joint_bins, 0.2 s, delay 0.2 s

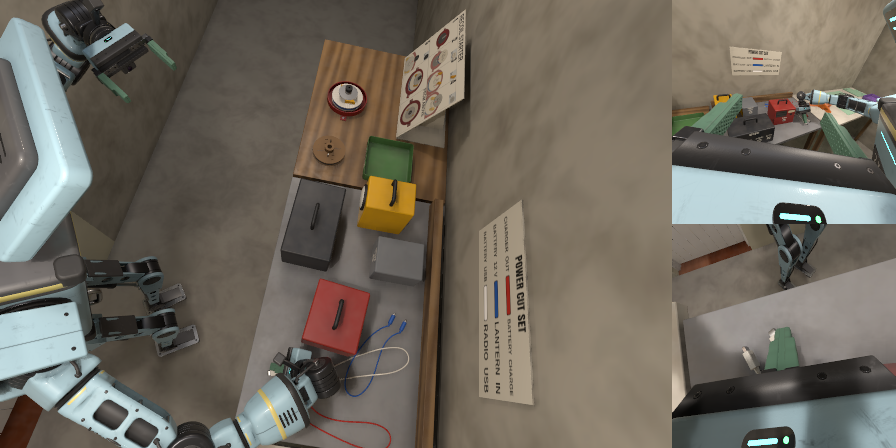R joints 74 59 -59 70 -81 106 -135, 416 -443 831, -48 35 -81, 60 80 -1, 0. L joints 71 60 -6 131 -69 52 -8, 403 186 1290, 40 -91 -8, -92 -40 -6, 110. Torso joints 435. Base. Camera 459 -468 1912, 26 30 -92, 90 -43 11

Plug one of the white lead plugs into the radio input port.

130 129 129 127 128 130 126 93 130 127 126 128 127 128 129 255 128 128 128 128
